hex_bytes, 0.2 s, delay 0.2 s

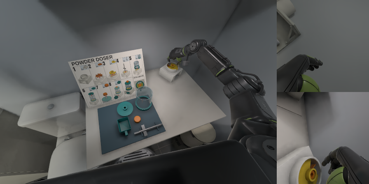R 265 460 623, 23 90 36, -86 1 51, 33, tips 15 14 124, 15 80 126, 6 44 73, -10 41 64, -22 40 57. L -591 73 130, 40 -17 90, 88 33 -33, 96, tips 15 12 123, 21 -106 124, 4 -106 125, -13 -107 122, -28 -104 102. Base. Head -10 53. Camera 1422, 0 80 60, 100 0 0

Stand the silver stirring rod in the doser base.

8008008008008008006D780174480882E8B48027F38BF9888008008008097F280B800800800800800800000800800800800800800800800800800800800800800800800800800800800
